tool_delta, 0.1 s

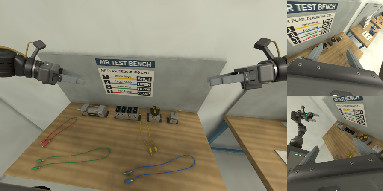R 247 189 296, -85 44 30, 49 41 77, 110. L -276 224 369, 74 53 41, 55 -15 -82, 76. Base. Camera 736, 0 66 75, 100 0 0

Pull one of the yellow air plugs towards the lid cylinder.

R500501500 L495512560482497509460 B500500500
